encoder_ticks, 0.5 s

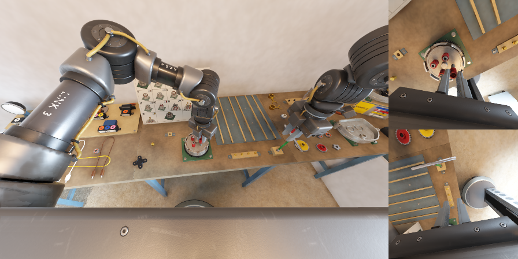R joints 129 54 -123 136 -74 15 72, 383 -347 242, 0 0 -100, -99 -11 0, 18. L joints 101 -7 -112 97 -66 8 -24, 441 -34 121, 0 0 -100, -61 -79 0, 17. Torso joints 758. Base. Head 0 54. Camera 123 0 639, 58 0 -81, 0 -100 0
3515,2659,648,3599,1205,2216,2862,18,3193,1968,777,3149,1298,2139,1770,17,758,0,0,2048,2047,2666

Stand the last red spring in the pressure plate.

3515,2659,648,3599,1205,2216,2862,18,3186,1968,772,3147,1301,2131,1767,10,758,0,0,2048,2047,2666
